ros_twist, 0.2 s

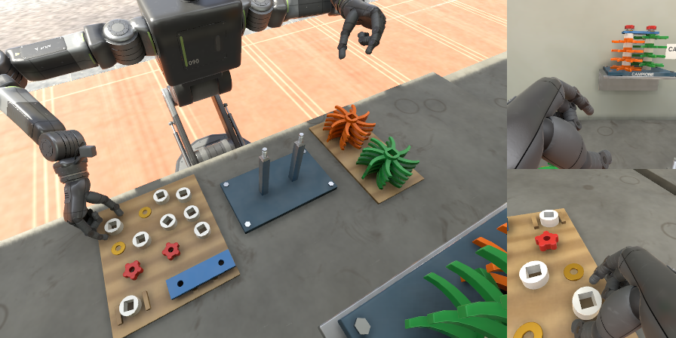R 488 -431 25, 33 38 -86, 74 -67 0, 34, tips 15 13 124, 15 80 125, 6 44 75, -10 40 66, -21 39 59. L 501 253 314, 55 -59 -59, -83 -27 -49, 34, tips 15 -13 125, 16 -80 125, 6 -44 74, -10 -40 66, -22 -39 60. Base. Camera 905 -223 626, -54 26 -80, 46 89 -1

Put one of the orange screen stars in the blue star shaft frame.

right_twist: {linear: {x: -0.001, y: 0.000, z: -0.025}, angular: {x: 0.00, y: 0.01, z: 0.01}}
right_gripper: {position: 0.020}
right_thumb: {thumb_x: 0.000, thumb_y: 0.046, thumb_z: 0.000}
right_index: {index_x: 0.000, index_y: -0.044, index_z: 0.000}
right_middle: {middle_x: 0.000, middle_y: 0.000, middle_z: 0.000}
right_ring: {ring_x: 0.000, ring_y: 0.000, ring_z: 0.000}
right_little: {little_x: 0.000, little_y: 0.000, little_z: 0.000}
left_twist: {linear: {x: -0.014, y: 0.080, z: -0.197}, angular: {x: 0.01, y: 0.12, z: 0.01}}
left_gripper: {position: 0.034}
left_thumb: {thumb_x: 0.000, thumb_y: 0.000, thumb_z: 0.000}
left_index: {index_x: 0.000, index_y: 0.000, index_z: 0.000}
left_middle: {middle_x: 0.000, middle_y: 0.000, middle_z: 0.000}
left_ring: {ring_x: 0.000, ring_y: 0.000, ring_z: 0.000}
left_little: {little_x: 0.000, little_y: 0.000, little_z: 0.000}
cmd_vel: {linear: {x: 0.000, y: 0.000}, angular: {z: 0.00}}
